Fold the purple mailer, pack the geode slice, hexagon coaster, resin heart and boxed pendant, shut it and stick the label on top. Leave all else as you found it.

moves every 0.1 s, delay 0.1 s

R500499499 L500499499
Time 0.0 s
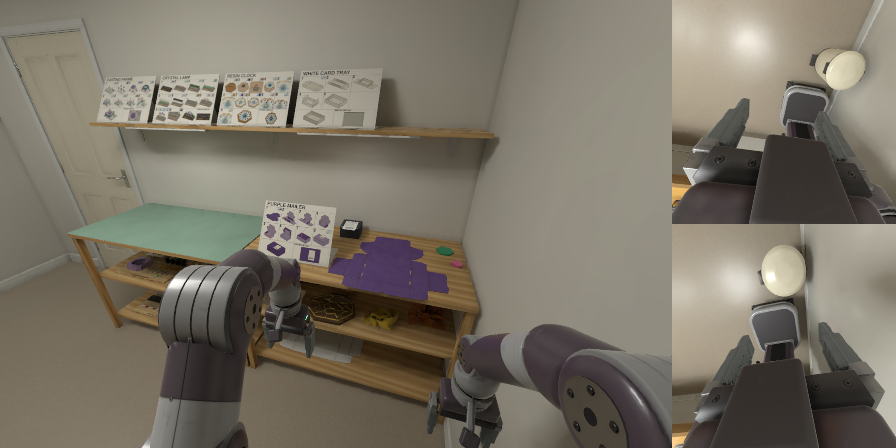C526 R560658326500600501596500472094e555553276 L469644368500600501596500473094e464554307 E516525

E494510
E480535
E462565
E450587
E448590
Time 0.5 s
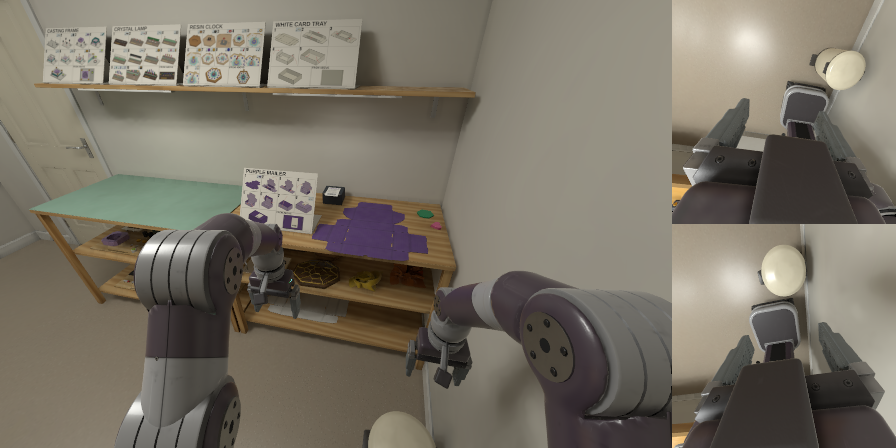C535 R550654333500600501598500482094e549549282 L455640365500600501598500482094e456550304 E510535

E459572
hold
hold
hold
hold
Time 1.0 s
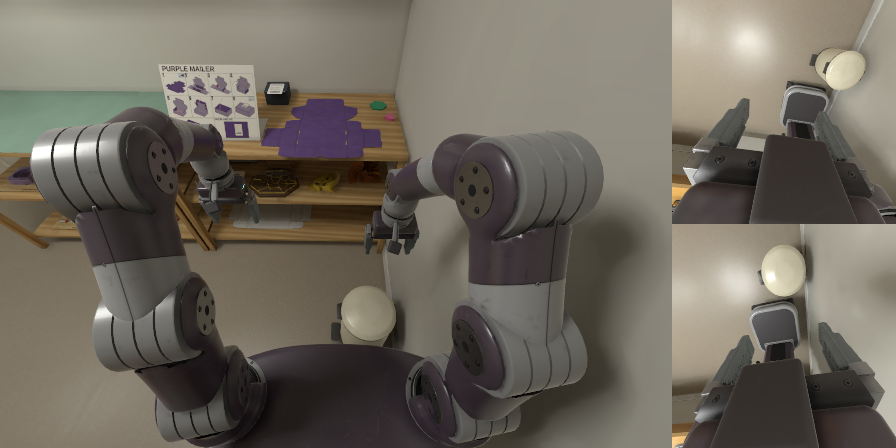C553 R531648343500600501600500499094e539543293 L432634359500600501600500500094e443544298 E500552

hold
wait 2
L507502501501500500486
L515507505502499500500
L525512509503498499500
L535517513503497498500
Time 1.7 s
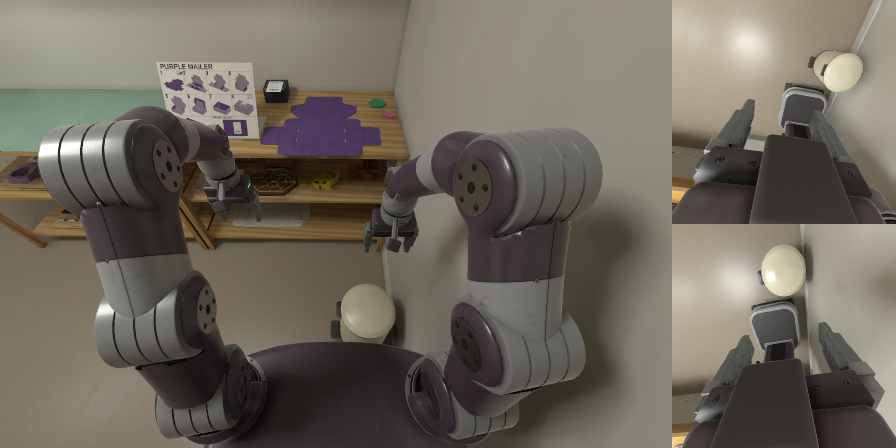C553 R531647343500600501600500499094e539543293 L437636360500600503600500501080e445544299 E500552

L541520516504497498500
L543521517505497499500
L544522517505496498500
L545521517506496498500
L545522517506497498500
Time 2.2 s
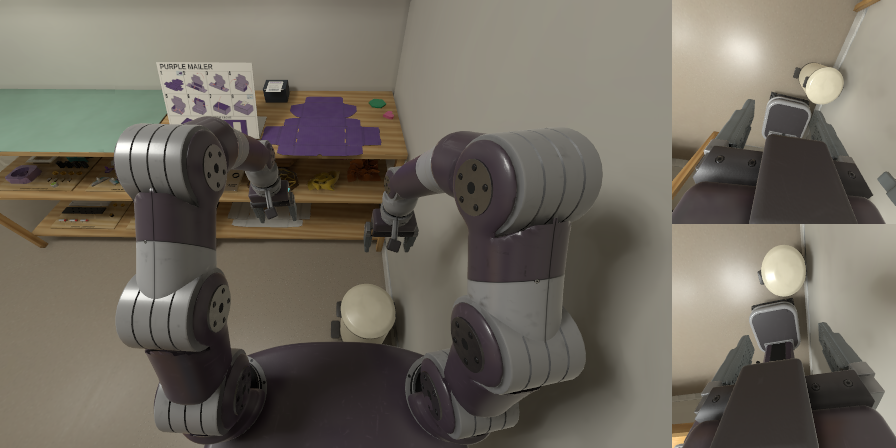C553 R531647343500600501600500499094e539543293 L459648370502600510600497508080e453550307 E500552

L544522517505497498500
L542521517505497498500
L538519515505497498500
L529513511504498498500
L519508507503499498500
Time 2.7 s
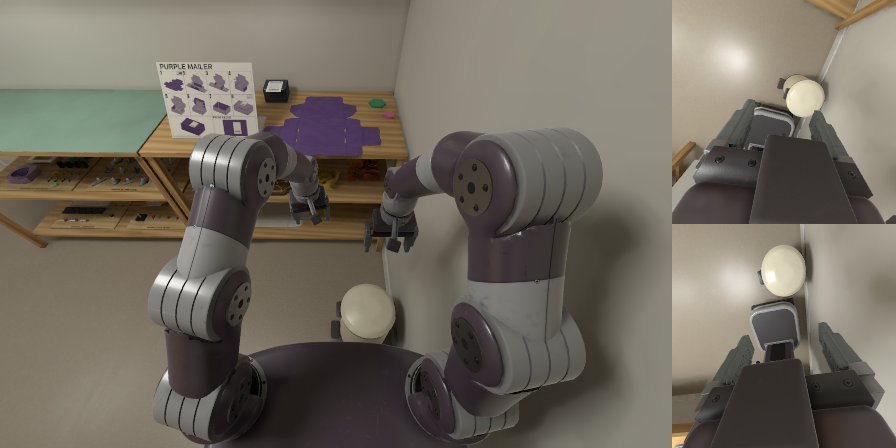C553 R531648343500600501600500499094e539543293 L481659378504598518599494513080e464559315 E500552

L509504503
hold
hold
hold
hold
hold
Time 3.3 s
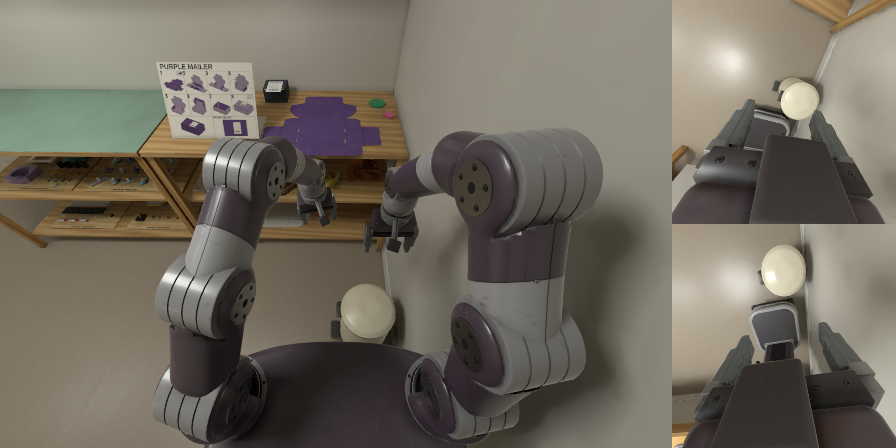C553 R531648343500600501600500499094e539543293 L485661380505598520599492513080e467561317 E500552

L500498498
hold
hold
L499499499
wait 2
R500494499e500495501 L500494499e500495501
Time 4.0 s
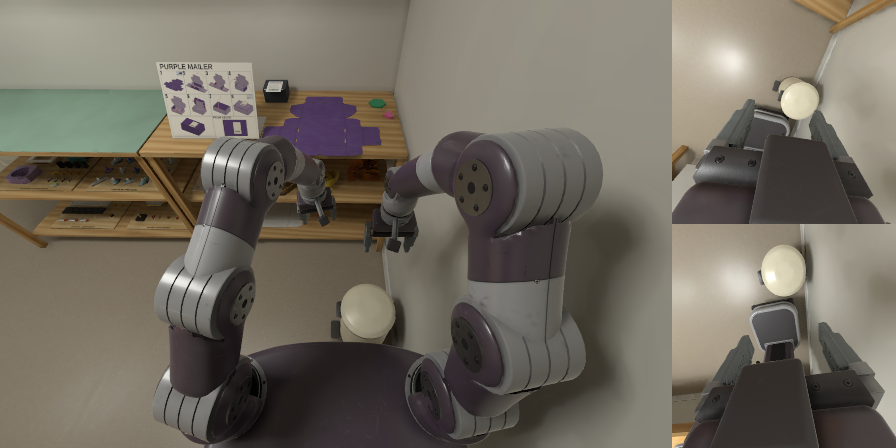C553 R531648343500600501600500499094e539543293 L485661380505598520599492513080e467561316 E500552

R500486499e500487501 L500485499e500486501
R500479499e500480501 L500478499e500480500
R500476499e500478500 L500476499e500478500
R500476499e500478500 L500477499e500478500
R499481499e500481502 L500482499e500482502
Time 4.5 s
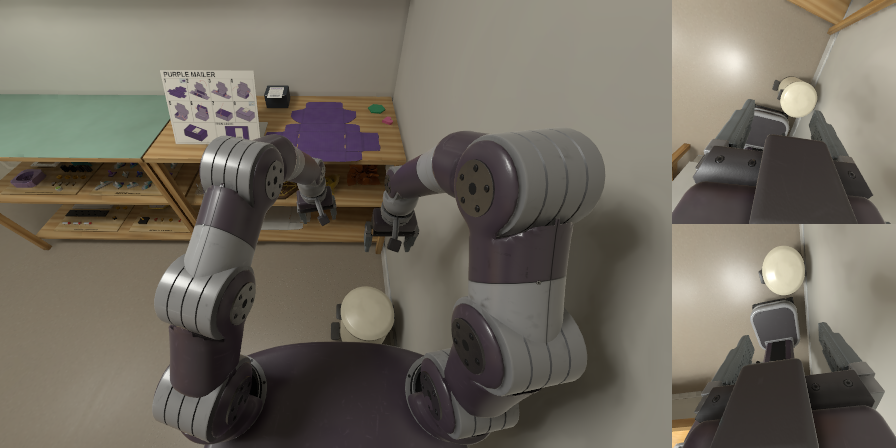C553 R531647343500600501600500499094e539544292 L485660380505598520599492513080e467562316 E500552

R499490499e499489503 L500490499e500490502
hold
hold
hold
L499498499
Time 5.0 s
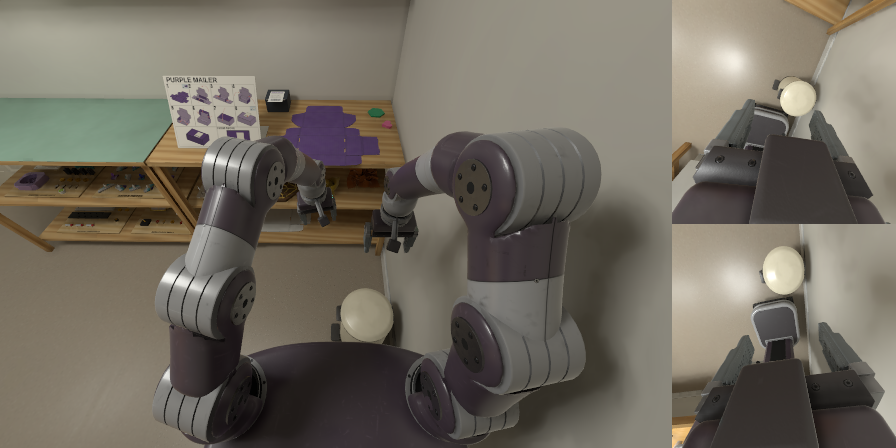C553 R531648343500600501600500499094e539543293 L485661380505598520599492513080e467561316 E500552

R500499499
B502503500
B505511500
B510522500
B515532500
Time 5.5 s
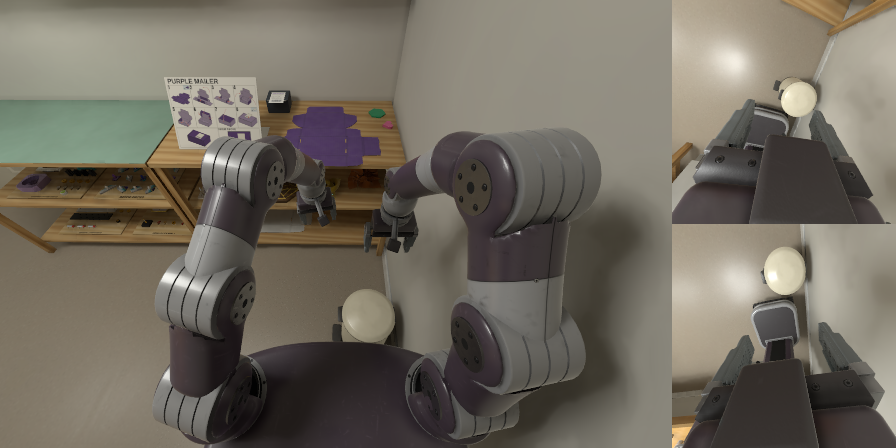C553 R530648343499600501600501499094e538543293 L484661380505598520599493513080e466561317 E500552

B519540500
L498500500 B522548500
B525553500
B527557500
B527559501
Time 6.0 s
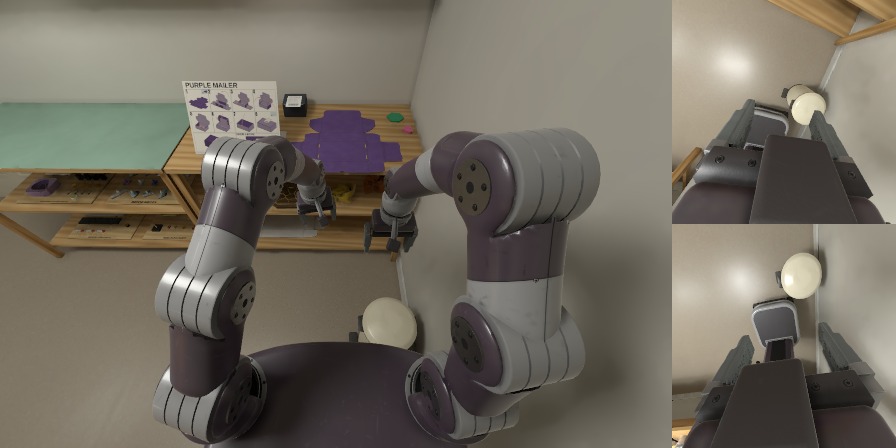C553 R530648343500600501600500499094e542543292 L485661380505598520599492513080e469561315 E500552

B528560500
B527557500
B524552500
B522548500
B519540500
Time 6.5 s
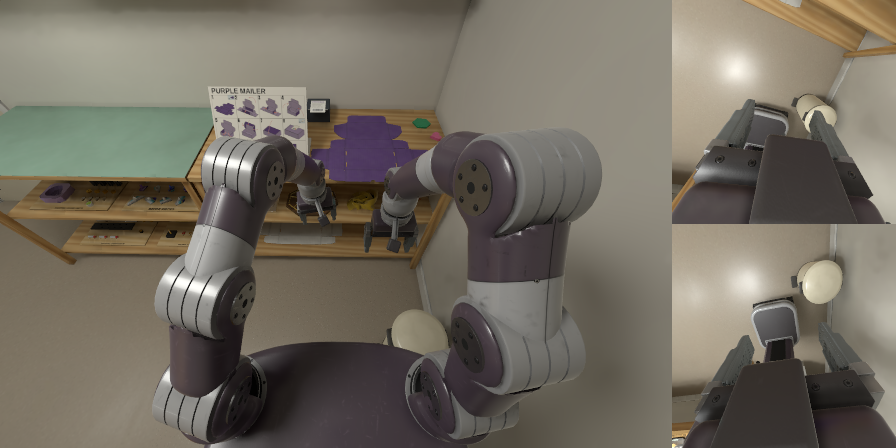C553 R531648343500600500600500499094e542543291 L485661380505598520599492513080e470561315 E500552

B515532500
B511523500
B506512500
B503503500
B506499499
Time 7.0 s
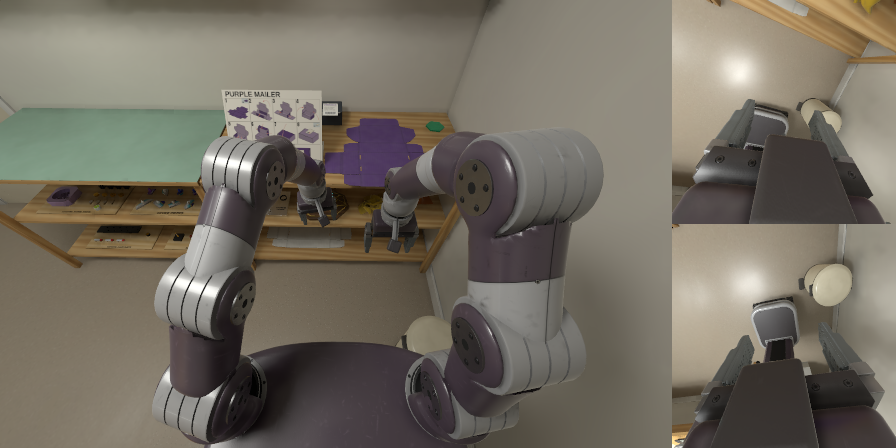C553 R531648343500600500600500499094e541543292 L486661379506598520599492513080e468561316 E500552

B513499498
B521500497
B528500496
B534499495
B540499494
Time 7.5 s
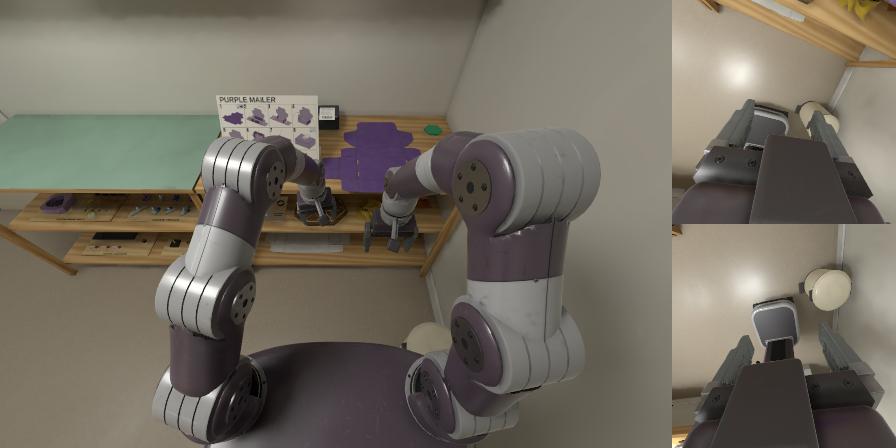C553 R531648343500600501600500499094e539543292 L485661380505598520599492513080e467561315 E500552

B546499493
B551499492
B556499491
B560499491
B562498491
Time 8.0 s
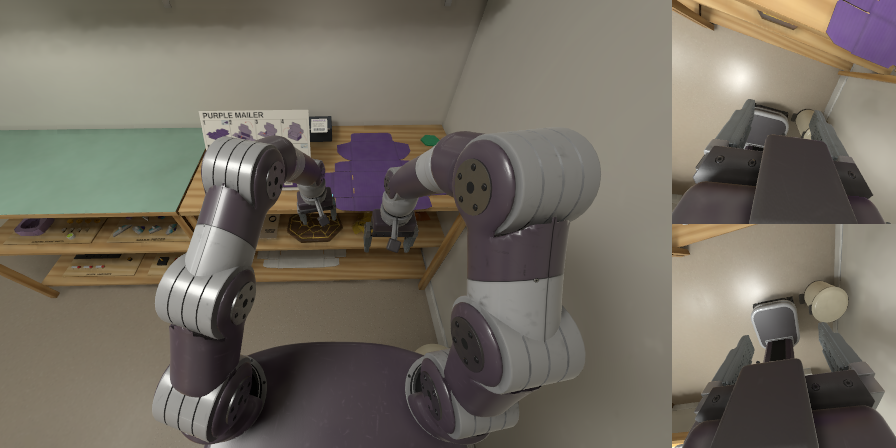C553 R531648343500600501600500499094e539543291 L485661380505598520599492513080e467561314 E500552

B564498490
B565499490
B566499490
B566498490
B566498490
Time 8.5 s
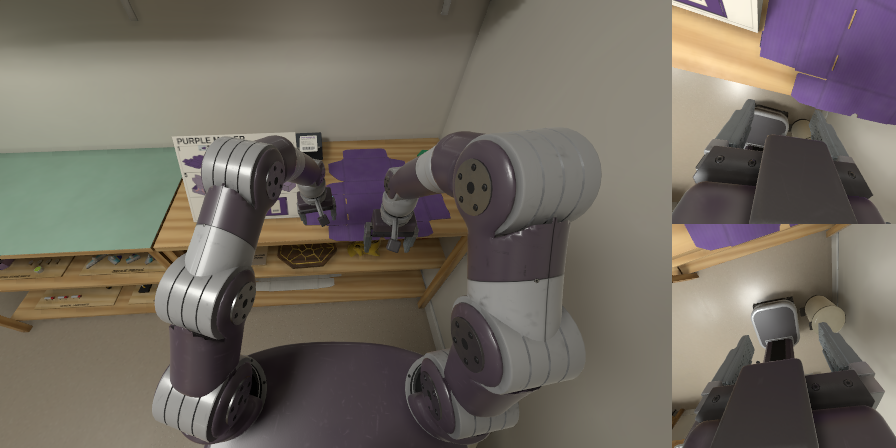C553 R531648343500600501600500499094e539543290 L485661380505598520599492513080e467561313 E500552

B564499490
B560499490
B558499491
B553499492
B549499493
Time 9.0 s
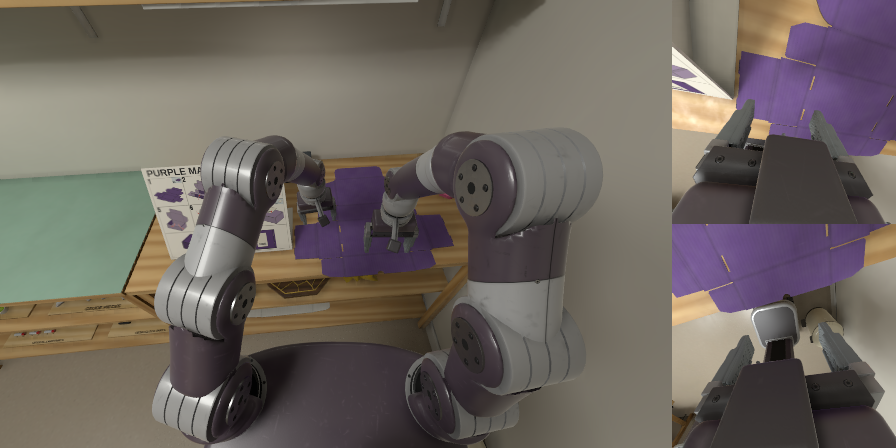C553 R531648343500600501600500499094e539543289 L485661379505598520599492513080e467561313 E500552

B544499493
B538499494
B532499495
B525500496
B518500497
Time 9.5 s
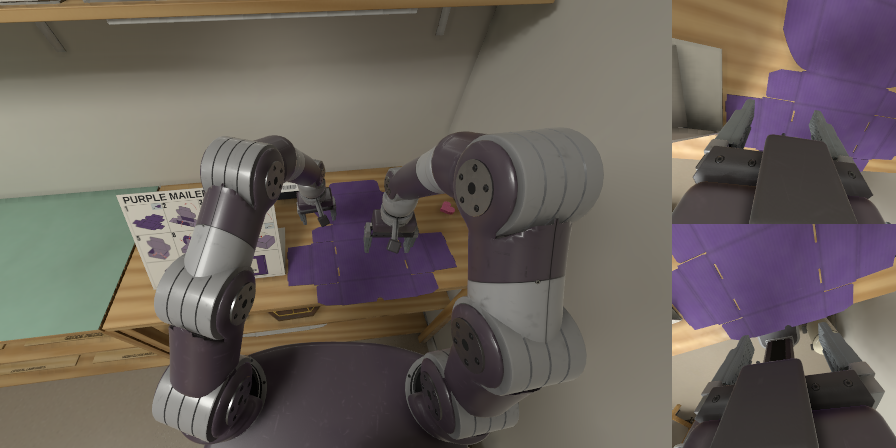C553 R531648342500600500600500499094e539543290 L485661379505598520599492513080e467561314 E500552

B511500499
hold
hold
R500499499500500500486 L500499498
R504503505 L500505499499500500500
